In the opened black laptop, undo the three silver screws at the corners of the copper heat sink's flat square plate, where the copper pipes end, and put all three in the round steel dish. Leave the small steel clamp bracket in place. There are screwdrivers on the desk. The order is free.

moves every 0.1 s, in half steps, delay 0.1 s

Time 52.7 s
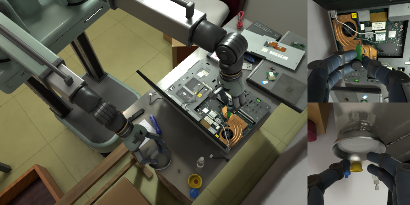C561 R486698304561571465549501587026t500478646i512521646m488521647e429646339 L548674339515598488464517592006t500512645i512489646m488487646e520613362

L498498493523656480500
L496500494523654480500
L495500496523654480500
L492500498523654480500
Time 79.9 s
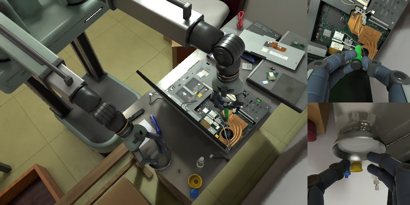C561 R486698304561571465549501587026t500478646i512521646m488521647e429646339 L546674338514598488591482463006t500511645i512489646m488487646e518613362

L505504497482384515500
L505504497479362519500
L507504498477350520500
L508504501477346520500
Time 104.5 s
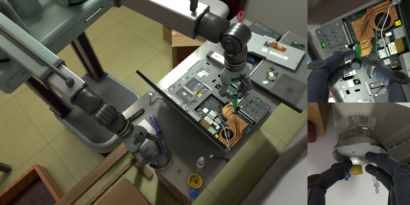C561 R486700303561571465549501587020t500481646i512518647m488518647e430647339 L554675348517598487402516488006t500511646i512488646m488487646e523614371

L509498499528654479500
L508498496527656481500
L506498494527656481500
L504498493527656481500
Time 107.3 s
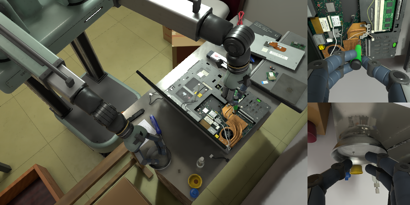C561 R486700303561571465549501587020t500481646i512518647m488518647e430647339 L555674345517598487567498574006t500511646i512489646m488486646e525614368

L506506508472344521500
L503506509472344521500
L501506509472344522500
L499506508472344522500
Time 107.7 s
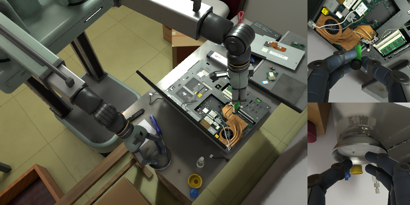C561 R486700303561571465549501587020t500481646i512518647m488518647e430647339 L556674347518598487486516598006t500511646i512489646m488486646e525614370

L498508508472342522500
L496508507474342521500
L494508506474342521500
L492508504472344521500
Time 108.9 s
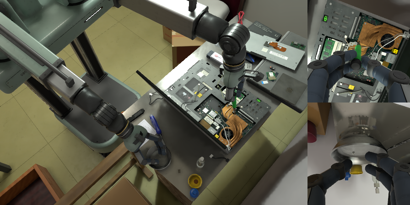C561 R486700303561571465549501587020t500481646i512518647m488518647e430647339 L552675347517598487470493405006t500511645i512489646m488486646e522615370

L501504490472344522500
L501504490474352521500
L502504494481392515500
hold
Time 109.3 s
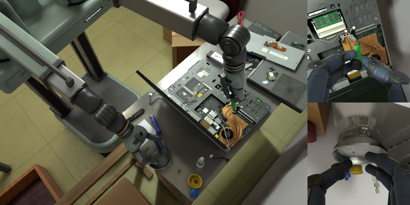C561 R486700303561571465549501587020t500481646i512518647m488518647e430647339 L552675346517598487549480415006t500511645i512489646m488486646e522615369

L503506499497476503500
hold
hold
hold
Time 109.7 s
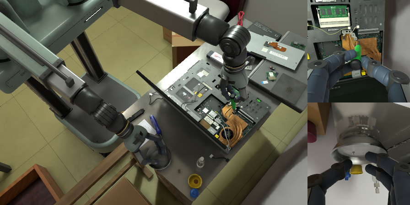C561 R486700303561571465549501587020t500481646i512518647m488518647e430647339 L553675346517598487558480421006t500511645i512489646m488486646e523615368

L499502502506536496500t500485493m500514494
L499500504514576490500
L498500506519616485500
L499500508524638483500
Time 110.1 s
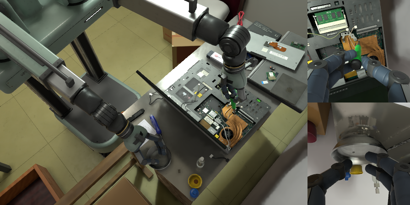C561 R486700303561571465549501587020t500481646i512518647m488518647e430647339 L552675346517598487529483406006t500511646i512489646m488487646e522614369

L501500509525648481500
L503500509528652479500
L504500508528654479500
L504500506528654479500
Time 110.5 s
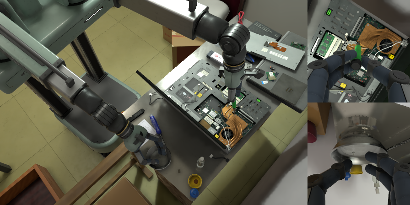C561 R486700303561571465549501587020t500481646i512518647m488518647e430647339 L553675347517598487447499416006t500511646i512489646m488487646e522614370

L507498504528654479500
L507498504527654481500
L510498503527656481500
L508498501527656481500
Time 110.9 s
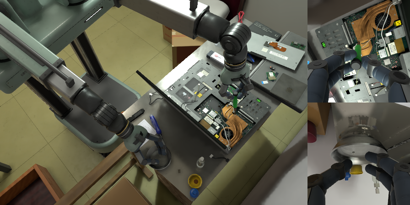C561 R486700303561571465549501587020t500481646i512518647m488518647e430647339 L554675348517598488402515488006t500511646i512489646m488487646e523614371

L509498499526654479500
L508498496526654479500
L506498494528654479500
L504498493528654479500
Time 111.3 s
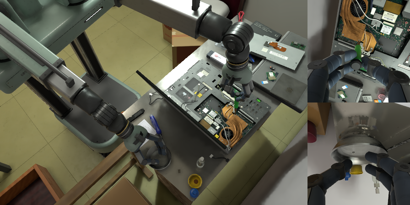C561 R486700303561571465549501587020t500481646i512518647m488518647e430647339 L555675348517598487431521569006t500511646i512489646m488487646e525614370

L502498492528654479500
L501498492528656479500
L499498491528656479500
L499498491528656479500
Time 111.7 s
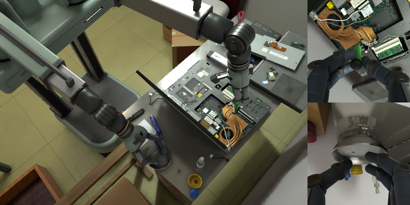C561 R486700303561571465549501587020t500481646i512518647m488518647e430647339 L555674346517598487512511599006t500511646i512489646m488487646e525614369

L496500492528654479500
L494500494528654479500
L493500496528654479500
L493500496528654479500
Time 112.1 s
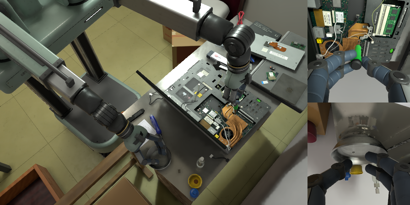C561 R486700303561571465549501587020t500481646i512518647m488518647e430647339 L555674345517598488584492554006t500511646i512489646m488487646e524614368

L492500498528654479500
L492500499525646481500
L493500502517606487500
L496500501509560492500
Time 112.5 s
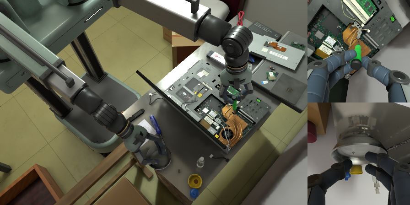C561 R486700303561571465549501587020t500481646i512518647m488518647e430647339 L553674345517598487595480475006t500511646i512489646m488487646e523614368

hold
hold
hold
hold
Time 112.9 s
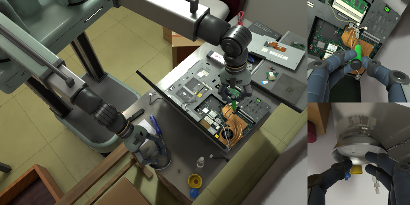C561 R486700303561571465549501587020t500481646i512518647m488518647e430647339 L553674345517598487591479465006t500511646i512489646m488487646e523614368

L503502499494462504500
L506504500488424511500
L509504499480384517500
L510504501475364519500
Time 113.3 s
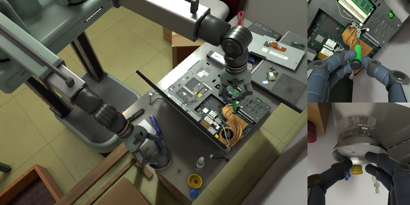C561 R486700303561571465549501587020t500481646i512518647m488518647e430647339 L554674345517598487598483497006t500511646i512489646m488487646e524614368

L510504503473350519500
L510504503472346521500
L507504504474344521500
L506504506472344521500
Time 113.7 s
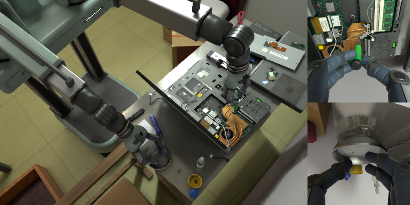C561 R486700303561571465549501587020t500481646i512518647m488518647e430647339 L555674345517598487567498574006t500511646i512489646m488486646e525614368

L504506508472344521500
L503506509472344521500
L501506509472344522500
L499506508472344522500
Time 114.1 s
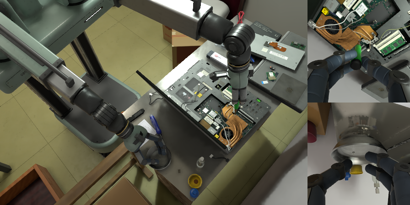C561 R486700303561571465549501587020t500481646i512518647m488518647e430647339 L556674347517598487486515598006t500511646i512489646m488486646e525614369

L498506508472344521500
L496506507474344521500
L494508506474344521500
L492508504472344521500
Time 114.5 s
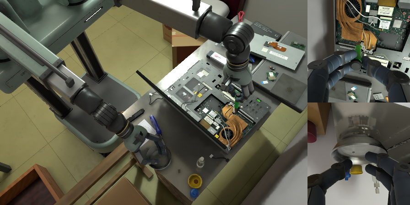C561 R486700303561571465549501587020t500481646i512518647m488518647e430647339 L555675348517598487415521548006t500511645i512489646m488486646e524614370

L491506501472344521500
L492506499472344521500
L492506498472344521500
L493506496472344521500
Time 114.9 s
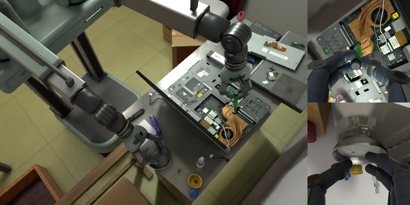C561 R486700303561571465549501587020t500481646i512518647m488518647e430647339 L553675348517598487413509452006t500511645i512489646m488486646e523615371

L494506494472344521500
L494506492472344522500
L497504491472344522500
L499504491472344521500
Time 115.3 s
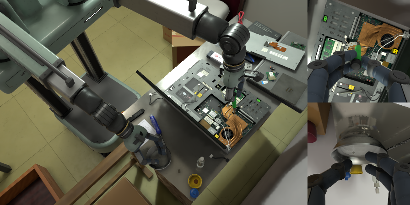C561 R486700303561571465549501587020t500481646i512518647m488518647e430647339 L552675347517598487470493405006t500511645i512489646m488487646e522615370

L501504490472344521500
L501504490475352519500
L502504492481392515500
hold
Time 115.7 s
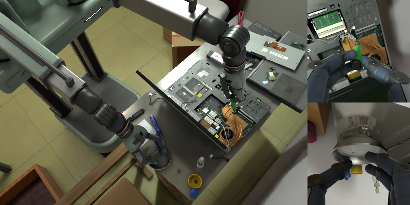C561 R486700303561571465549501587020t500481646i512518647m488518647e430647339 L552675346517598487549480415006t500511645i512489646m488487646e522615369

hold
L502506501499492502500
hold
hold
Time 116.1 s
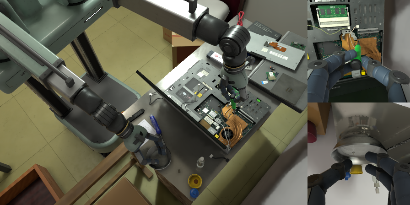C561 R486700303561571465549501587020t500481646i512518647m488518647e430647339 L552675345517598487558479421006t500511645i512489646m488487646e522615369

hold
L499502502506538496500
L499500504514576490500
L498500508519616485500
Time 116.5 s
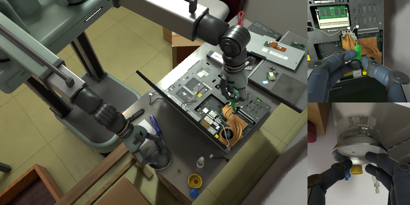C561 R486700303561571465549501587020t500481646i512518647m488518647e430647339 L552675346517598487544481412006t500511646i512489646m488487646e522614369

L499500508524636483500
L501500509527650481500
L503500509528654479500
L504500508528654479500
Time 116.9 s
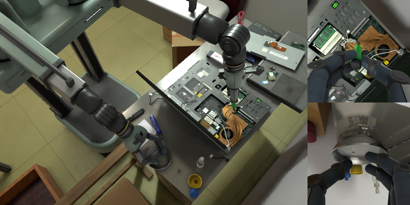C561 R486700303561571465549501587020t500481646i512518647m488518647e430647339 L552675347517598487466494406006t500511646i512489646m488487646e522614370

L506500506526654479500
L507498504528654479500
L507498504528654479500
L508498502528654479500
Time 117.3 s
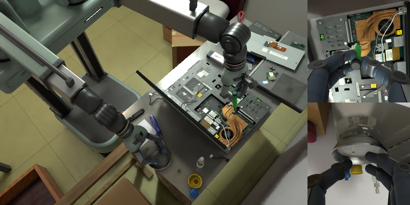C561 R486700303561571465549501587020t500481646i512518647m488518647e430647339 L553675348517598487407512467006t500511646i512489646m488487646e523614371

L508498501527654481500
L509498499527654481500
L508498496528654479500
L506498494528654479500
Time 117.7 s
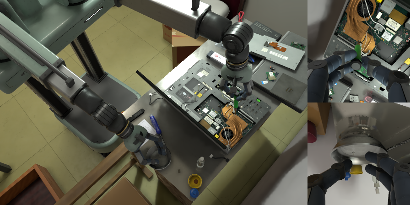C561 R486700303561571465549501587020t500481646i512518647m488518647e430647339 L555675348517598487417521552006t500511646i512489646m488487646e524614371

L504498493528656479500
L502498492528656479500
L501498492528656479500
L499498491528654479500
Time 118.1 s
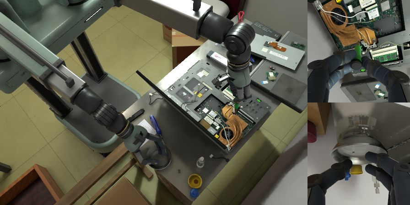C561 R486700303561571465549501587020t500481646i512518647m488518647e430647339 L555674347517598487491514598006t500511646i512489646m488487646e525614369

L499498491528654479500
L496498492528654479500
L494500494528654479500
L493500496528654479500
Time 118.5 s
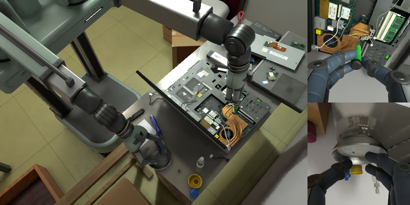C561 R486700303561571465549501587020t500481646i512518647m488518647e430647339 L555674345517598487571497571006t500511646i512489646m488487646e525614368

L493500496528654479500
L492500498527654481500m500513495
L492500499525648481500
L493500502519606487500
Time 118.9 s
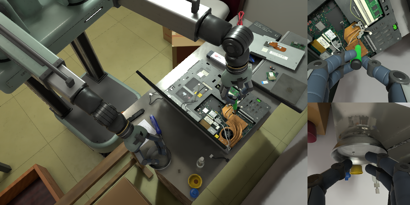C561 R486700303561571465549501587020t500481646i512518647m488518647e430647339 L554674345517598487598482491006t500511646i512489646m488487646e524614368

L496500501509560492500
L498500499503522497500
L500500500
hold
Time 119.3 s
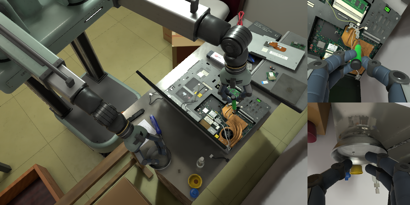C561 R486700303561571465549501587020t500481646i512518647m488518647e430647339 L553674345517598487591479465006t500511645i512489646m488487646e523614368

hold
L503502499494462504500
L505504497486424510500
L507504498480384517500
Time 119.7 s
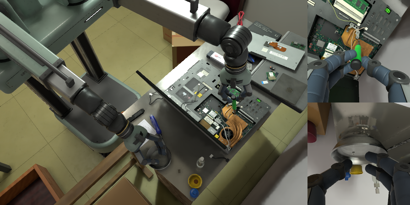C561 R486700303561571465549501587020t500481646i512518647m488518647e430647339 L553674345517598487596480481006t500511645i512489646m488487646e523614368

L508504501475362519500
L510504503474350521500
L509504505472346521500
L509504505472344521500
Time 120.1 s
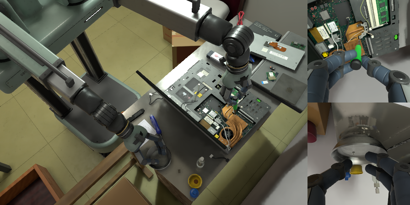C561 R486700303561571465549501587020t500481646i512518647m488518647e430647339 L555674345517598487582493558006t500511645i512489646m488486646e525614368

L506504506472344521500
L504506508472344521500
L504506508474344521500
L501506509472344521500
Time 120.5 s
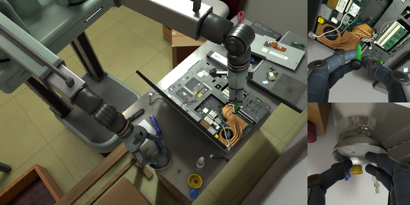C561 R486700303561571465549501587020t500481646i512518647m488518647e430647339 L555674346517598487508512599006t500511645i512489646m488486646e525614369

L499506508472344521500
L498506508472344521500
L496506507472344522500
L494508506472344522500
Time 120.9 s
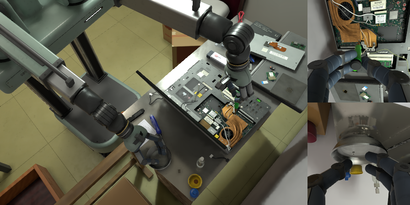C561 R486700303561571465549501587020t500481646i512518647m488518647e430647339 L555675348517598487428521566006t500511645i512489646m488486646e525614370

L492508504472344521500
L491506501472344521500
L492506499472344521500
L492506498472344522500
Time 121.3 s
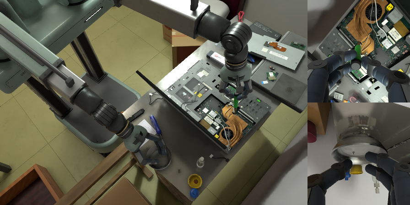C561 R486700303561571465549501587020t500481646i512518647m488518647e430647339 L554675348518598487403515484006t500511645i512489646m488486646e523615371

L493506496472344522500
L494506494472344522500
L494506492474344521500
L497504491474344521500
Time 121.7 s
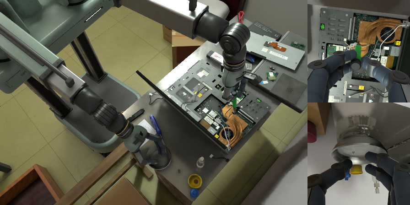C561 R486700303561571465549501587020t500481646i512518647m488518647e430647339 L553675347517598487450497413006t500511645i512489646m488486646e522615370

L499504489474344521500
L501504490472344521500
L501504490473352519500
L502504494481392515500
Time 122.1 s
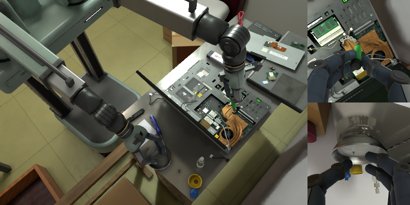C561 R486700303561571465549501587020t500481646i512518647m488518647e430647339 L552675346517598487535482408006t500511645i512489646m488486646e522615369

hold
hold
hold
hold
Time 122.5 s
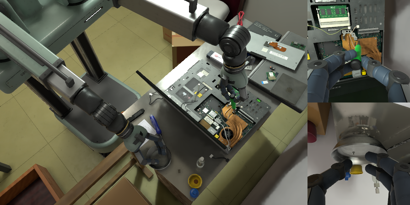C561 R486700303561571465549501587020t500481646i512518647m488518647e430647339 L552675346517598487558480421006t500511645i512489646m488486646e522614369

L501504498500498500500
hold
hold
hold
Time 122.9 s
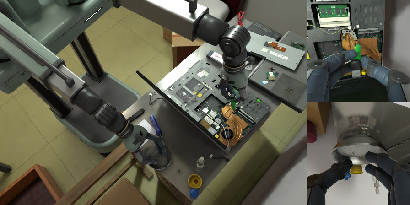C561 R486700303561571465549501587020t500481646i512518647m488518647e430647339 L552675345517598487558480421006t500511645i512489646m488486646e522614368

L501502503506538496500
L498500506514576490500
L499500508519616485500
L499500508524636483500
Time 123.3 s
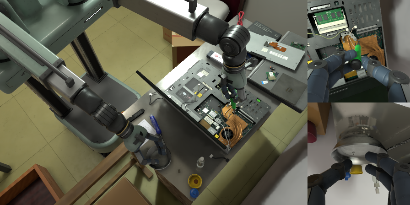C561 R486700303561571465549501587020t500481646i512518647m488518647e430647339 L552675346517598487529483406006t500511645i512489646m488486646e522614369

L501500509527648481500
L502500507528652479500
L504500508528654479500
L506500506526654479500
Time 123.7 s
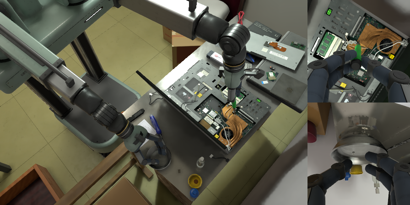C561 R486700303561571465549501587020t500481646i512518647m488518647e430647339 L553675347517598488447499416006t500511645i512489646m488486646e522614370

L506498506527654481500
L507498504527654481500
L508498501528656479500
L509498499528656479500
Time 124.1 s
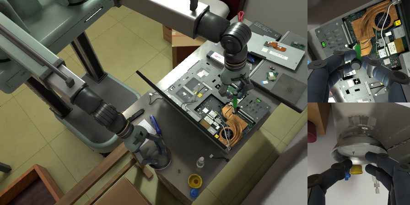C561 R486700303561571465549501587020t500481646i512518647m488518647e430647339 L554675348517598487402515488006t500511645i512489646m488487646e523614371

L509498499528656479500
L508498496528654479500
L506498496528654479500
L504498493528654479500
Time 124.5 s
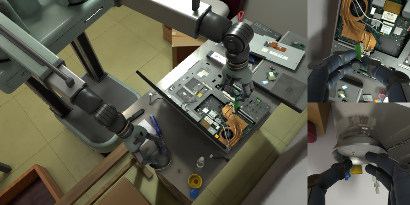C561 R486700303561571465549501587020t500481646i512518647m488518647e430647339 L555674348517598487431521570006t500511645i512489646m488487646e524614370

L502498492528654479500
L501498492527654481500
L501498492527654481500
L499498491528654479500
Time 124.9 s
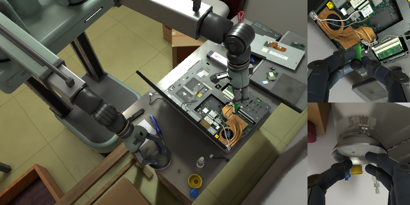C561 R486700303561571465549501587020t500481646i512518647m488518647e430647339 L555674346517598487512511599006t500511645i512489646m488487646e525614369

L496500492528656479500
L494500494528656479500
L493500496528656479500i500512495
L493500496528654479500
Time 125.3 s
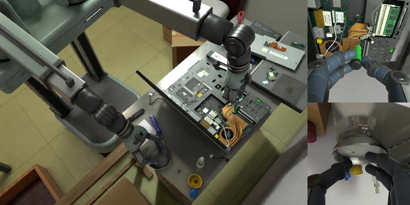C561 R486700303561571465549501587020t500481646i512518647m488518647e430647339 L555674345517598487584492553006t500511645i512489646m488487646e524614368

L492500498526654479500
L492502499525646481500
L493500502519606487500
L496500501511560493500
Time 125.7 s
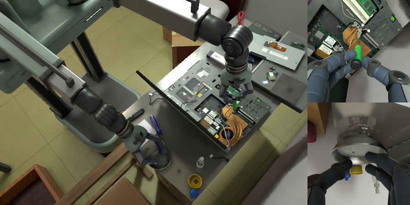C561 R486700303561571465549501587020t500481646i512518647m488518647e430647339 L553674345517598487595480475006t500511645i512489646m488487646e523614368

hold
hold
hold
hold
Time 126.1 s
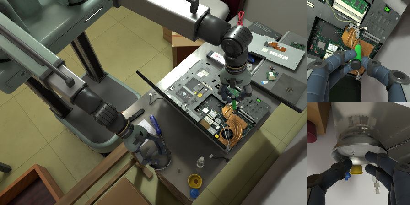C561 R486700303561571465549501587020t500481646i512518647m488518647e430647339 L553674345517598487591480465006t500511645i512489646m488487646e523614368

L503502499492462504500
L504504499486424510500
L507504498481384515500
L508504501477362520500
